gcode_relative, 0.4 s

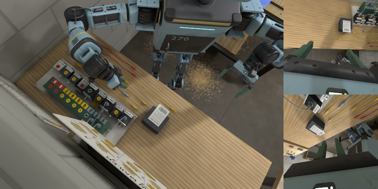R 377 -341 290, -3 52 -85, -91 -37 -19, 28. L 384 153 331, 42 -42 -81, -72 -70 -1, 110. Base. Camera 725 -305 1140, -33 6 -94, -3 100 7

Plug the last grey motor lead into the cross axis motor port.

T1 G91 G1 X-19.3 Y45.1 Z11.6 A1.3 B11.3 C-9.8 S27.9
